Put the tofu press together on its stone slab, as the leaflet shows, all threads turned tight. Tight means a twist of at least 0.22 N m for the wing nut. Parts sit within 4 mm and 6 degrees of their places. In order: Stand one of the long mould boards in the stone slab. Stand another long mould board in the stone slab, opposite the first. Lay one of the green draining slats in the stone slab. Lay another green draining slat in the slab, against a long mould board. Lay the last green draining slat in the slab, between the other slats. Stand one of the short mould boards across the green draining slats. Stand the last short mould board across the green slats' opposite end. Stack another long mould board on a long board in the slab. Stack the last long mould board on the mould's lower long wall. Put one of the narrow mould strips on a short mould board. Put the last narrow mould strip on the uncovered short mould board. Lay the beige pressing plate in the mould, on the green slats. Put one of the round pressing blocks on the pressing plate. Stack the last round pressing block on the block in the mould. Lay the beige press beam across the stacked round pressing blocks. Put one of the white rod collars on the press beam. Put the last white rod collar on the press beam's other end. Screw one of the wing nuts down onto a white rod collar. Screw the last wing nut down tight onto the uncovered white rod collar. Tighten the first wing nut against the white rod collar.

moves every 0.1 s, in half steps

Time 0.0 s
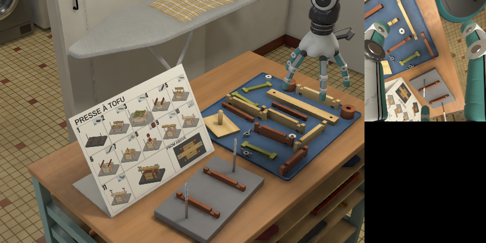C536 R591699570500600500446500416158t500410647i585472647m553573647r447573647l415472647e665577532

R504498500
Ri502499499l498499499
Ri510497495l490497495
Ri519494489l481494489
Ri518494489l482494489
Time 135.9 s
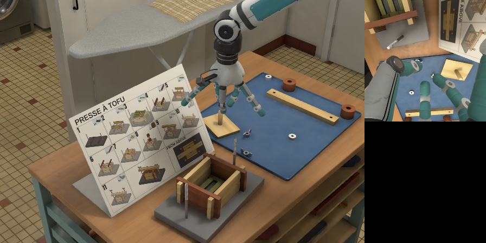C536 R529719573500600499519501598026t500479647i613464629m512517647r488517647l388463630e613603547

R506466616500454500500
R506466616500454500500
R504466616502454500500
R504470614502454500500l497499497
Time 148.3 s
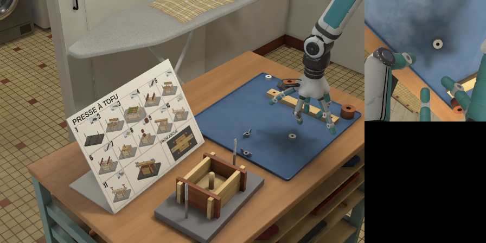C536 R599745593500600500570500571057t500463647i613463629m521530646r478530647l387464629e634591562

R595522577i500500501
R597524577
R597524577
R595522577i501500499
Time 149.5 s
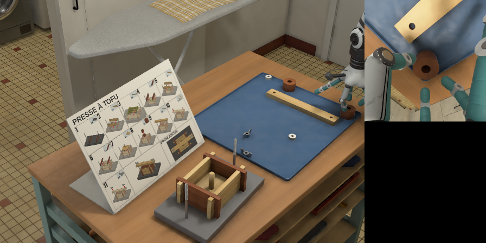C536 R643759629500600500570500571057t500463647i613463629m521530646r478530647l387464629e656602592

hold
hold
hold
hold
R500500496
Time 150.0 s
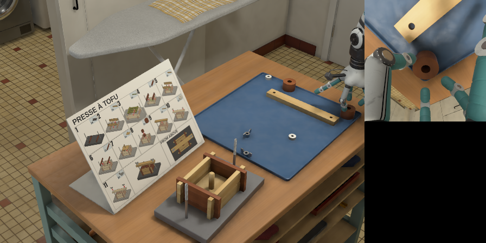C536 R643759629500600500570500571057t500463647i613463629m521530646r478530647l387464629e656602592

hold
R500498498
hold
hold
R500508500
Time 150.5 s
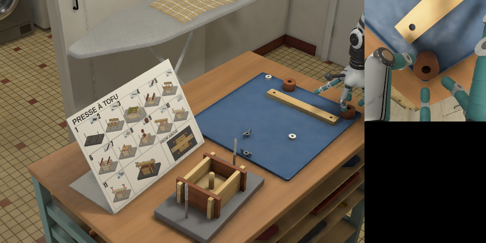C536 R643759629500600500570500571057t500463647i613463629m521530646r478530647l387464629e656602592

R498520502500498502500
R500522502
R502518498
hold
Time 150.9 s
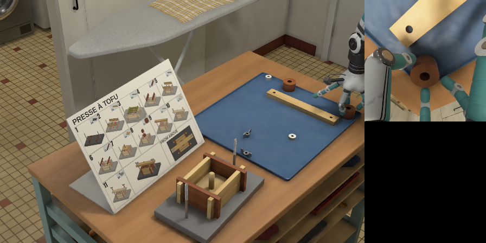C536 R642764629500600500570500572057t500463647i613463629m521530646r478530647l387464629e655606595

R502502498
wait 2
R500498498t500502500m499499500r501499500
Rt500505500m497496500r503496500
Rt500505500
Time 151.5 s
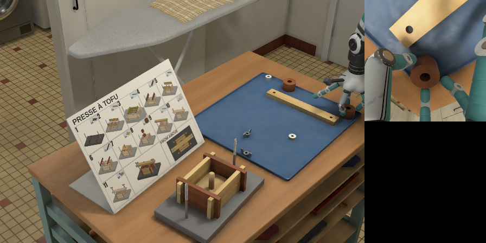C536 R642764629500600500570500572054t500465647i613463629m521529646r479529647l387464629e655606595

Rt500505500m497496500r503496500
Rt500505500m497496500r503496500
Rt500505500m497496500r503496500
Rt500503499i499500501m499498499r502497499
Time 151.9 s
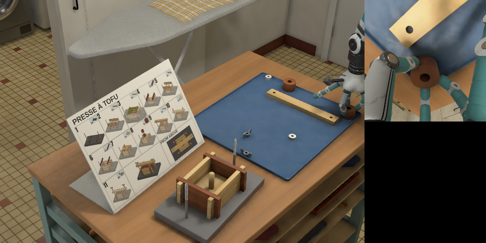C536 R642764629500600500570500572043t500471647i613463629m517524647r482524647l387464629e655606595

Rt500511495i497501502m494491496r506491496l504501503
R500496498t500519490i494502505m490486492r511486492l506502505
R496478494i494502505m490486492l506502505
R486458486t500518491i494502505r511486492l506502505
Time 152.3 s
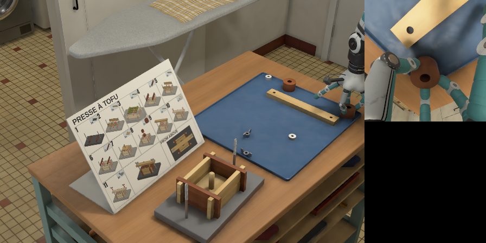C536 R642762629499600500570500572039t500473646i608465633m517523646r483523646l392465633e655605594

R461450465i494502505l506502505
R436450444500498500500i494502505m490486493l506502504
R418458429i494502504l506502504
R409464421500498500500i494502504l506502504
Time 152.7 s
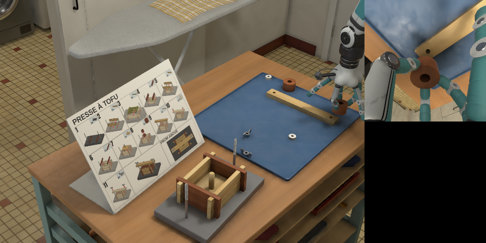C536 R629752618500600501569500572039t500473646i601467639m517523646r483523646l399467639e649596582

R407466419498496500500i494502504l507502504
R407466421i494502504l507502504
R409466421t500517492m490487493l507502504
R409466421500498502500i498501501r510487493l506502503
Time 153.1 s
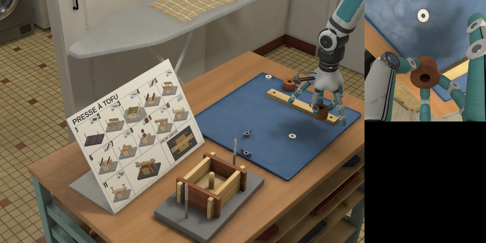C536 R608745600500600500568499573039t500473646i594469643m517523646r483523646l407470643e640591568

R407466421500496502500
R407468421498496500500
R407468421t500516492i499500500m490488493
R407466423498498502500
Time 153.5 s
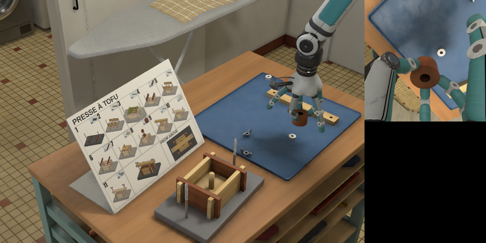C536 R586738583501600501566499575039t500473646i593470643m516523646r483523646l411471645e633589555

R407466423i498501501r510488493
R407466423498498502500i497501501
R407466423498496500500
R409466423
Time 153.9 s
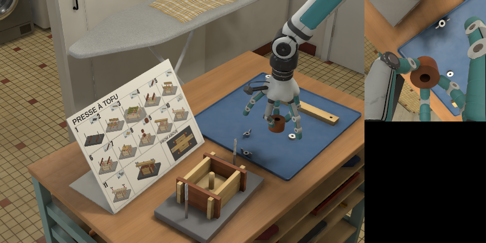C536 R565731565501600500564499576039t500473646i590471645m516523646r483523646l411471645e627590545

R409466423498498502500
R409466423500498502500
R409466423500496502500
R409468423
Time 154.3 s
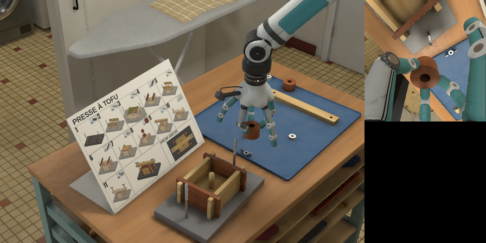C536 R544723548501600501563499578039t500473646i590471645m516523646r483523646l411471645e620594537

R409468423498498500500
R410476425498498500500
R420510431500498502500
R434544444500498502500
